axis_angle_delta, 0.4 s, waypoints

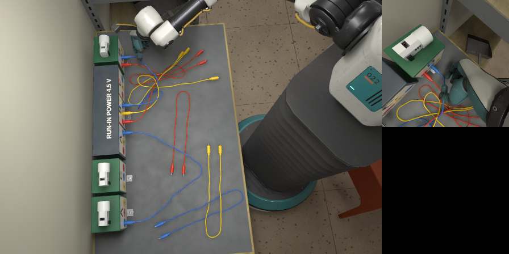R 328 -641 75, 38 28 -88, -28 -87 -40, 8, tips 17 31 106, 18 64 108, 6 43 74, -10 40 64, -21 39 59. Base. Camera 548 -57 1094, -18 -22 -96, -77 64 0

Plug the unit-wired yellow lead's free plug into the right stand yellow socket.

position: -0.2 4.6 0.7; rotation: 0.27 0.10 0.96 27.5; thumb: 0.0 0.0 0.0; index: 0.0 0.0 -0.1; middle: 0.0 0.0 0.0; ring: 0.0 0.0 0.1; little: 0.0 0.0 0.0
base: 0.0 0.0 0.0
